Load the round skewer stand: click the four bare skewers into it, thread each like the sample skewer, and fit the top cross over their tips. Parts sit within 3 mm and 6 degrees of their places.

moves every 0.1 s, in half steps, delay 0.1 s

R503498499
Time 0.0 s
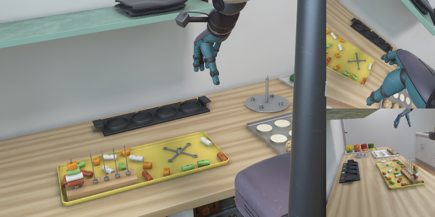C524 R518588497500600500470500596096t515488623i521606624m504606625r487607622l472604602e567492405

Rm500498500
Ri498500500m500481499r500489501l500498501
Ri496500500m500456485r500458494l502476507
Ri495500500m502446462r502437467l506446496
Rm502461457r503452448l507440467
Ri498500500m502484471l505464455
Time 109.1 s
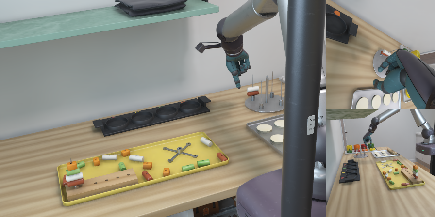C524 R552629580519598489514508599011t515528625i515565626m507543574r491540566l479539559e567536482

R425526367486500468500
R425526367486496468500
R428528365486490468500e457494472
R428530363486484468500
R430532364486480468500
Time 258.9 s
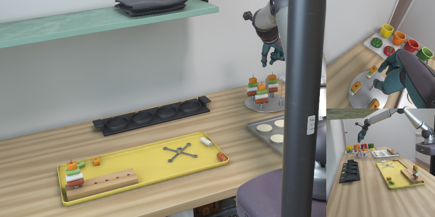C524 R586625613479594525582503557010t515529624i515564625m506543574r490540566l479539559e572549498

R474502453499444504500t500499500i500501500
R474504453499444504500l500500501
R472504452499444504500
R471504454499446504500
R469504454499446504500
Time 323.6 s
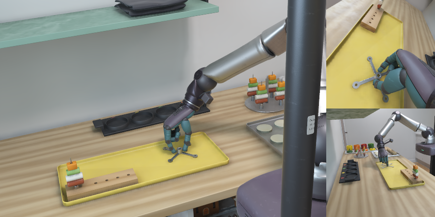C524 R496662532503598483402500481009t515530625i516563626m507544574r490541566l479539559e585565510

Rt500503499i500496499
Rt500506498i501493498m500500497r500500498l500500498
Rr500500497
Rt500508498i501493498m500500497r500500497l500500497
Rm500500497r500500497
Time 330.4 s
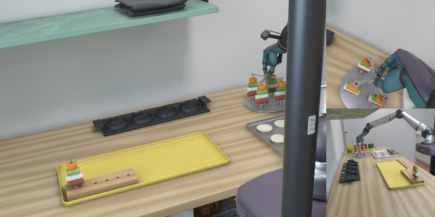C524 R586635612483599501479495598005t515532624i516561626m507544565r490541558l479540553e603559500

R499508497t500502500i500498500
Rt500499500i500501500
Rt500497500i500503500
Rt500496500i500504500
Ri500504500
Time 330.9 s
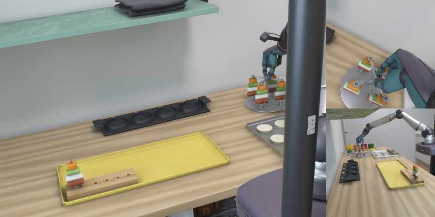C524 R586636612484599500479496598008t515530625i515562626m507544565r490541558l479540553e603560501

Rm500500502r500500502l500500502
Rm500501504r500499504l500499504
Rm500500504r500499504
Rm500501504r500499505l501499504
Rm500500502r500500502
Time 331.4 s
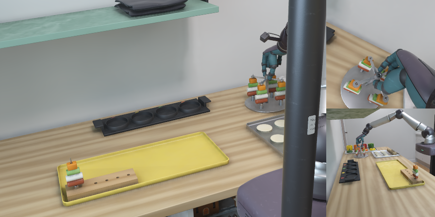C524 R586637612484599500479496598013t515527625i516567626m507544569r490540562l478539556e603560501

Rm499500502r500500502
Rm499500502l500500501
Rr500500501
Rm500500502r500500501
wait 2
R501470498t500497500i499503500m500499501
R501440498
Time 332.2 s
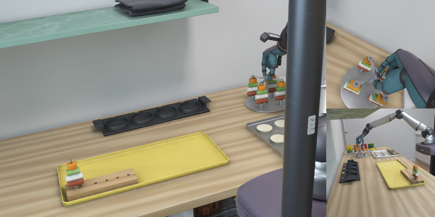C524 R586637612484599500479496598013t515527625i516567626m506544573r490540566l479539560e603560501

R501398498
R499374497
R499376497
R499396497
R499432497
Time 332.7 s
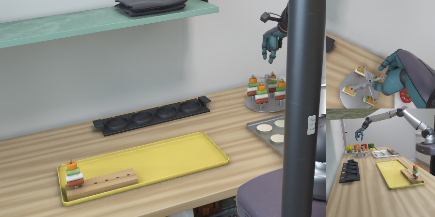C524 R586618612484599500479496598017t515524625i515569626m506543574r490540566l479539560e600555498

hold
hold
hold
hold
hold
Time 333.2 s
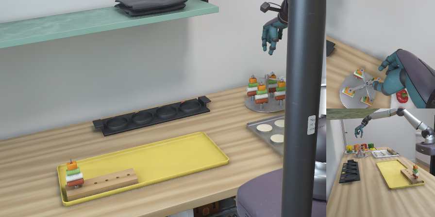C524 R586611612484599500479496598017t515524625i515569626m506543574r490540566l479539560e599554497

hold
hold
hold
hold
hold
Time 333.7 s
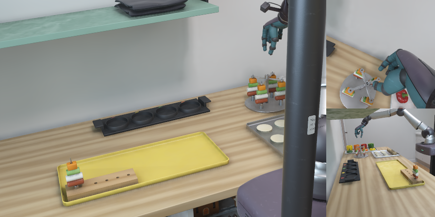C524 R586611612484599500479496598017t515524625i515569626m506543574r490540566l479539560e599554497

hold
hold
hold
hold
hold
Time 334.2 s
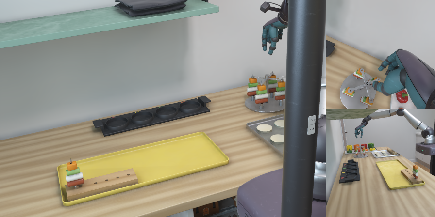C524 R586611612484599500479496598017t515524625i515569626m506543574r490540566l479539560e599554497

done
